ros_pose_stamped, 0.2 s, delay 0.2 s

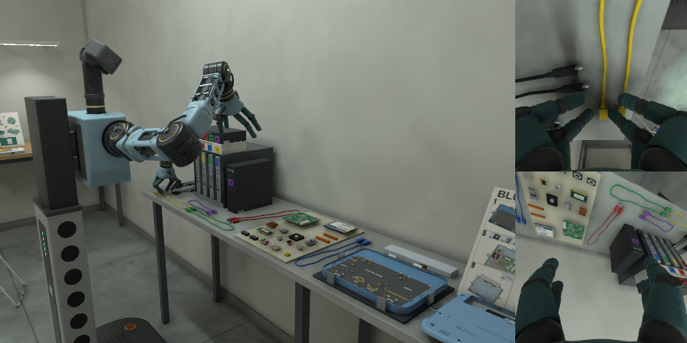R 418 -336 1136, 49 18 -85, -34 94 0, 112, tips 19 -66 131, 19 66 131, -19 66 131, -19 -66 131. L 420 285 777, 0 24 -97, -100 1 0, 37, tips 19 26 111, 19 -26 111, -19 -18 131, -19 18 131. Base. Camera -383 -1441 1324, 60 76 -24, 78 -62 -1
right_pose: {position: {x: 0.4184, y: -0.3362, z: 1.1364}, orientation: {x: -0.168, y: 0.947, z: 0.049, w: 0.270}}
right_gripper: {position: 0.1117}
right_thumb: {thumb_x: 0.0186, thumb_y: -0.0660, thumb_z: 0.1311}
right_index: {index_x: 0.0186, index_y: 0.0659, index_z: 0.1311}
right_middle: {middle_x: -0.0186, middle_y: 0.0659, middle_z: 0.1311}
right_ring: {ring_x: -0.0186, ring_y: -0.0659, ring_z: 0.1311}
left_pose: {position: {x: 0.4201, y: 0.2850, z: 0.7770}, orientation: {x: -0.697, y: 0.707, z: 0.086, w: 0.084}}
left_gripper: {position: 0.0366}
left_thumb: {thumb_x: 0.0186, thumb_y: 0.0265, thumb_z: 0.1112}
left_index: {index_x: 0.0186, index_y: -0.0264, index_z: 0.1110}
left_middle: {middle_x: -0.0186, middle_y: -0.0180, middle_z: 0.1312}
left_ring: {ring_x: -0.0186, ring_y: 0.0180, ring_z: 0.1311}
base: {forward: 0.0000, left: 0.0000, turn_left: 0.000}

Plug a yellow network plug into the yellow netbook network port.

right_pose: {position: {x: 0.4176, y: -0.3362, z: 1.1366}, orientation: {x: -0.168, y: 0.947, z: 0.049, w: 0.270}}
right_thumb: {thumb_x: 0.0186, thumb_y: -0.0658, thumb_z: 0.1312}
right_index: {index_x: 0.0186, index_y: 0.0657, index_z: 0.1312}
right_middle: {middle_x: -0.0186, middle_y: 0.0657, middle_z: 0.1312}
right_ring: {ring_x: -0.0186, ring_y: -0.0657, ring_z: 0.1312}
left_pose: {position: {x: 0.4168, y: 0.2846, z: 0.7684}, orientation: {x: -0.697, y: 0.707, z: 0.084, w: 0.085}}
left_gripper: {position: 0.0365}
left_thumb: {thumb_x: 0.0186, thumb_y: 0.0268, thumb_z: 0.1115}
left_index: {index_x: 0.0186, index_y: -0.0262, index_z: 0.1111}
left_middle: {middle_x: -0.0186, middle_y: -0.0183, middle_z: 0.1312}
left_ring: {ring_x: -0.0186, ring_y: 0.0184, ring_z: 0.1312}
